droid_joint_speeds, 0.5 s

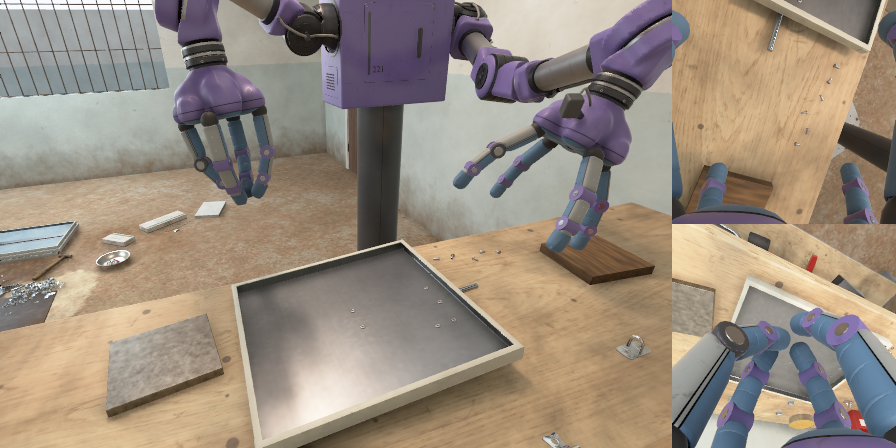R joints -19 121 103 -75 64 101, 543 -501 174, 17 12 -98, 31 94 17, 8, tips 0 -6 175, 22 0 183, 0 22 183, -22 0 183. L joints 65 -19 40 68 -131 137, 716 -92 135, -12 -45 -88, -36 -81 46, 195, tips 0 110 179, 110 0 179, 0 -110 179, -110 0 179. Camera 1119 -536 374, -85 28 -44, 33 94 -3

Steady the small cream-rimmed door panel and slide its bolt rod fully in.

[-0.34, 0.23, -0.11, 0.77, -0.67, -0.31, 1.00, 0.000, -0.006, 0.006, -0.014, 0.000, -0.006, 0.000, -0.014, -0.006, 0.014, 0.000, -0.006, -0.18, 0.08, 0.07, 0.45, 0.34, -0.12, 0.00, 0.000, 0.000, 0.000, 0.000, 0.000, 0.000, 0.000, 0.000, 0.000, 0.000, 0.000, 0.000]
